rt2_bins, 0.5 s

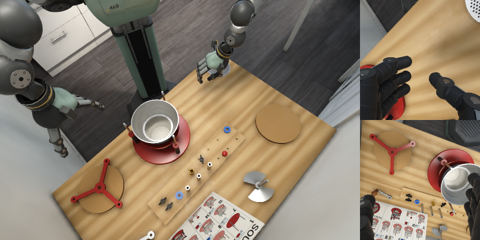R 608 -260 384, 0 1 -100, -72 70 1, 126, tips 0 -75 145, 23 74 147, 0 74 147, -23 74 147. L 423 207 115, -12 -39 -91, 28 87 -40, 25, tips 0 22 145, 23 -20 146, 0 -20 146, -23 -21 147. Base. Camera 927 -60 873, -42 10 -90, 37 93 -7

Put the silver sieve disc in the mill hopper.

0 128 128 128 128 128 128 0 128 128 128 128 128 128 128 128 128 128 128 128 74 194 98 180 111 99 203 128 128 128 128 128 128 128 128 128 128 128 128 128 128 128
